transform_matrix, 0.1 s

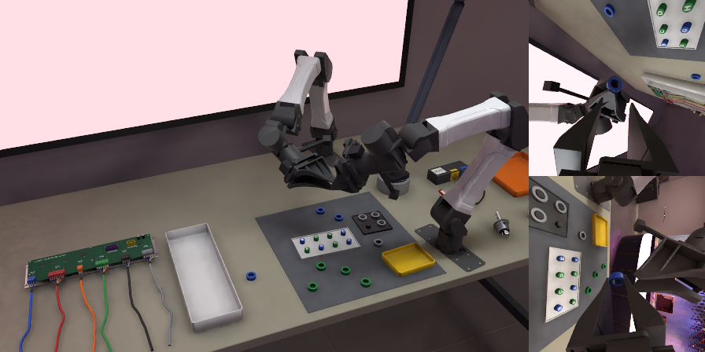R 306 96 1023, -22 88 -41, -16 39 91, 24. L 309 127 1048, 43 -79 -43, 77 57 -28, 44. Camera 982 1032 1766, -39 -76 -53, -88 47 -3
right matrix: -0.964 -0.158 -0.215 0.306 -0.261 0.386 0.885 0.096 -0.057 0.909 -0.413 1.023; gripper: 0.024
left matrix: -0.467 0.772 0.432 0.309 0.207 0.570 -0.795 0.127 -0.860 -0.282 -0.425 1.048; gripper: 0.044

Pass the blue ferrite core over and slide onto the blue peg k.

right matrix: -0.937 -0.270 -0.222 0.300 -0.325 0.443 0.835 0.109 -0.127 0.855 -0.503 1.009; gripper: 0.021
left matrix: -0.511 0.764 0.393 0.307 0.319 0.593 -0.740 0.151 -0.798 -0.253 -0.547 1.042
